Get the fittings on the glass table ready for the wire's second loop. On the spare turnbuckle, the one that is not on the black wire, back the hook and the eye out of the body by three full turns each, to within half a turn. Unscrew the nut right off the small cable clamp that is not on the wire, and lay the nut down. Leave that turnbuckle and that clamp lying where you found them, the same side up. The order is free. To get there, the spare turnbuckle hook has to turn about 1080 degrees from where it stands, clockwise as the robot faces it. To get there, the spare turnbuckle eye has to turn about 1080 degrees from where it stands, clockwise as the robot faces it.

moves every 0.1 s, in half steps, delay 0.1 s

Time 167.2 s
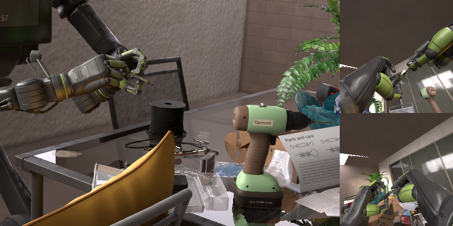C514 R476563588571520568558430459000t516546622i523553625m506549623r490543556l478542551e364590589 L489565598581512442483598496020t516479606i517431608m506457574r490460566l479461559e470577697

L503502496549500544500
L503502496554500546500e516482496
L503504496559500545500
L502504495559502545500e516466462
L501504493561502544500
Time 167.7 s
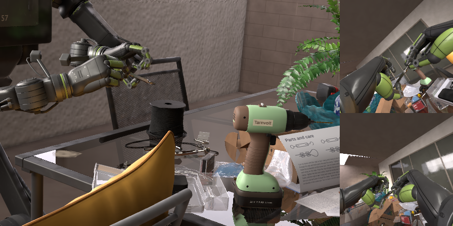C514 R476563588571520568558430459000t515546622i523552625m506548623r490543556l478542551e364590589 L489567598565566462446575539020t516479606i517431608m506457574r490460566l479461559e474571693

L502504495560504543500
Rt501509497 L500504496556506540500t500497500
L500504496551506536500
L500502496544506531500
L501502497533506523500e507456467
